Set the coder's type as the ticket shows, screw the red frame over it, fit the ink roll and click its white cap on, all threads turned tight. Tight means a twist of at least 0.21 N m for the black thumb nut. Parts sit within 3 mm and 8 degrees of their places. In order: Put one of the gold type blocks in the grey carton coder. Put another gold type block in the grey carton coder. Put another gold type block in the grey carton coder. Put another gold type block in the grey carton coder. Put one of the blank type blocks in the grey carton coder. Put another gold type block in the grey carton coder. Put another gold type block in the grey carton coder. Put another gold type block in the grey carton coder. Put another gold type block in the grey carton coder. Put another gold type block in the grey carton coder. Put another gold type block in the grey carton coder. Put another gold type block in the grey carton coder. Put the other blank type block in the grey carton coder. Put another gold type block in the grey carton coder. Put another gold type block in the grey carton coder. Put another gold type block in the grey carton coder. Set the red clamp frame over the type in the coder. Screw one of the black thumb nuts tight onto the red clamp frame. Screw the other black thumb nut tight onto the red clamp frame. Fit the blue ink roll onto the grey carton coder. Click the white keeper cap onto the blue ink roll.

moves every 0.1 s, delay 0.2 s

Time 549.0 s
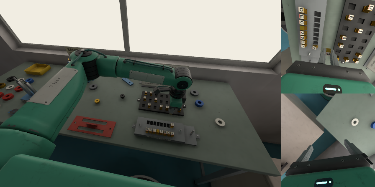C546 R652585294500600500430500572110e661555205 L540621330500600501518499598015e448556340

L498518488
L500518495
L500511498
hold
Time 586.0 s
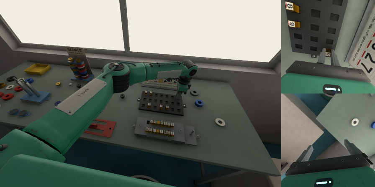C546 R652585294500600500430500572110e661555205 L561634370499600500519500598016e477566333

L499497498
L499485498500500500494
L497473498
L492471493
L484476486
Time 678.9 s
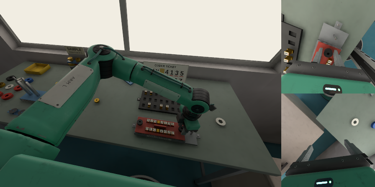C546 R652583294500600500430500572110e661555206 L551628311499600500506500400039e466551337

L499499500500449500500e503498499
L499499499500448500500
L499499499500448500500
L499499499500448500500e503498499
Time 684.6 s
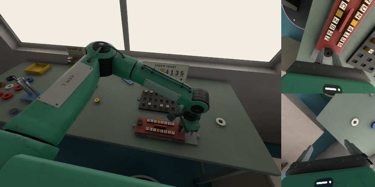C546 R652583294500600500430500572110e662555206 L551629311499600500495500600028e467548337

L501499499500552499500e501503500
L501499499500552499500
L501499499500552499500
L501499499500552499500e500501500
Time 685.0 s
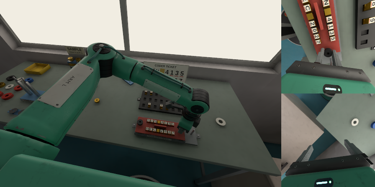C546 R652583294500600500430500572110e662555206 L551629311499600500563500578028e466550337

L501499499500549499500
L500499499500536499500
L500499499500524499500
L500499499500519500500
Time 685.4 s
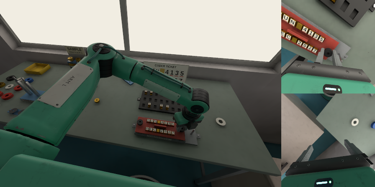C546 R652583294500600500430500572110e662555206 L551629311499600500599501512028e466550337

L500499499500517500500
L500499499500517499500
L500499499500521499500
L500499499500533500500e503498499
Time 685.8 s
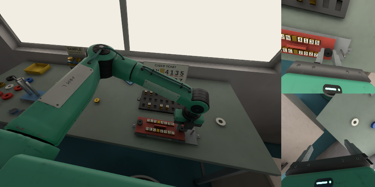C546 R652583294500600500430500572110e662555206 L551629311499600500598501480028e466551337

L500498499500545500500
L500498499500551499500
L500498499500552499500
L500499499500552500500e501502500
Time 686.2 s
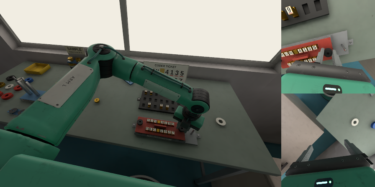C546 R652583294500600500430500572110e662555206 L551628311499600500577501436028e466551337

L500499499500547500500
L499498499500528499500
L499498500500509499500
hold
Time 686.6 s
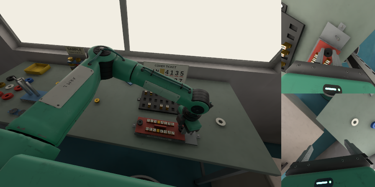C546 R652583294500600500430500572110e662555206 L551629311499600500511501401028e466552337

hold
L499498500500500500511
hold
L499499499
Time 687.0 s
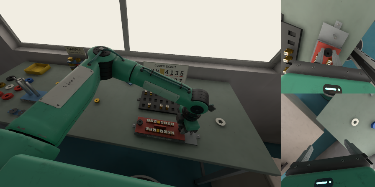C546 R652584294500600500430500572110e661555206 L551629311499600500503500400028e465553337

hold
L499499499500495500500
L499499499500476500500e503498499
L499499499500457500500
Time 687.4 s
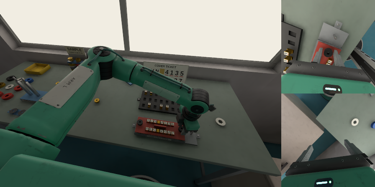C546 R652584294500600500430500572110e661555206 L551629311499600500504500400039e465553337

L499499499501449499500
L499499499500448499500e500499500
L498500499500448500500
L499499500500448500500e503498499
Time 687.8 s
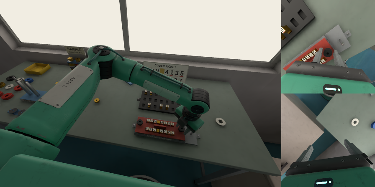C546 R652583294500600500430500572110e661555206 L551629311500600501562501422039e465552337

L500499499500448500500
L499499499500448500500e503498499
L499499499500448500500
L499499499500448499500
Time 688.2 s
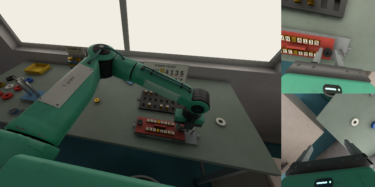C546 R652583294500600500430500572110e661555206 L551628311499600501599501490039e466551337

L499499499500448499500e500499500
L498499499500448500500
L499499499500449500500e503497499
L499500499500448500500
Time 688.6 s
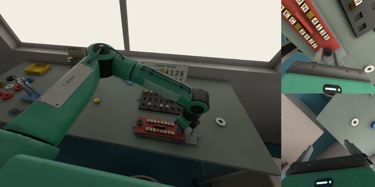C546 R652583294500600500430500572110e661555206 L551629311500600501577500564039e466550337

L499499500500448500500e503498499
L499499499499448500500
L499499499500448499500e502496499
L498500499500448500500
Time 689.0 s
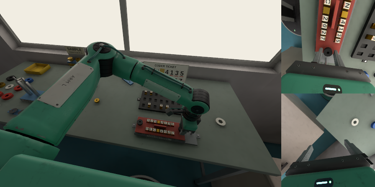C546 R652583294500600500430500572110e661555206 L551629311499600501519499598039e466549337

L499499499500448500500
L499499499500448499500e502496499
L499499499500448499500
L499499499500448500500
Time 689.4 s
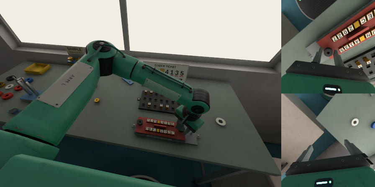C546 R652583294500600500430500572110e661555206 L551629311499600501435499576039e467548337

L499499499500448500500e503498499
L499499499500448500500
L499499499500448499500e502496499
L498499499500448499500
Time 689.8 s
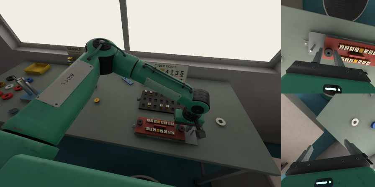C546 R652583294500600500430500572110e661555206 L551629311499600501400499507039e467546336

L498499500500448500500e502496499
L499499500500453500500
L500499499500473500500
L499499499500491500500
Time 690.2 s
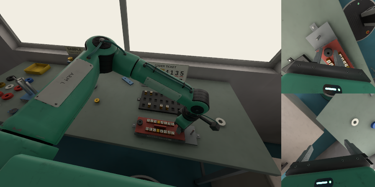C546 R652583294500600500430500572110e661555206 L551629311499600501424500435039e468544336

hold
hold
L499499499500501499486
hold
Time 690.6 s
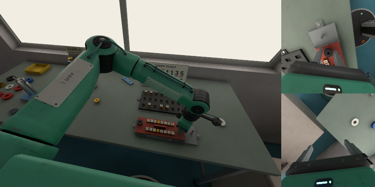C546 R652584294500600500430500572110e661555206 L551629311499600501436500423039e468544336

L499499499500500500500
hold
L499499500500505500500
L499499500500524500500e500501500
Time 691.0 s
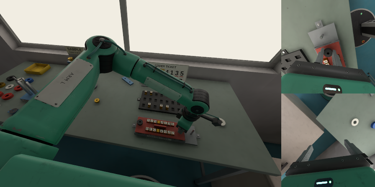C546 R652584294500600500430500572110e661555206 L551629311499600500435500424028e468544336

L499499500500543500500
L499499500500551500500
L499499500500552500500e499505501
L500499501500553500500
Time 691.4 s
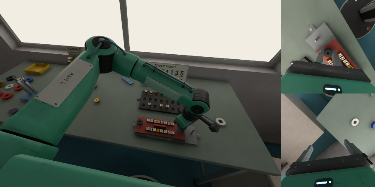C546 R652583294500600500430500572110e661555206 L551628311499600500409499458028e467544336

L500499501500550500500e501502500
L500499501501537499500
L500499501501524499500
L500499501500519500500
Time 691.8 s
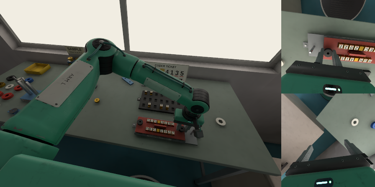C546 R652583294500600500430500572110e662555206 L551629311499600500405499531028e467546336

L500499501500518500500
L500499500501517499500
L501499500501521499500
L501499500500534500500
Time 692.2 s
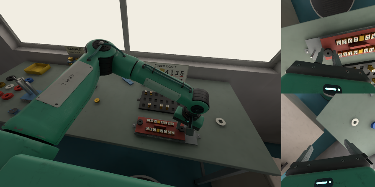C546 R652583294500600500430500572110e662555206 L551629311499600500417499556028e467547337

L501499500500546500500e501502500
L501499500500551499500
L501499500501553499500
L501499500501553499500e501503500
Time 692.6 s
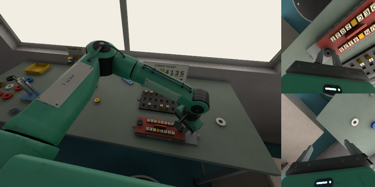C546 R652583294500600500430500572110e662555206 L551629311499600500459499591028e467548337

L501499500500553499500
L501499500500553499500
L501499499500553499500e500501500
L501499499500553499500
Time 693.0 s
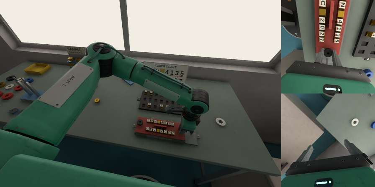C546 R652583294500600500430500572110e662555206 L551629311499600500537500593028e466549337

L501499499500553500500
L501499499500553500500
L501499499500553499500e501503500
L500499499500552499500
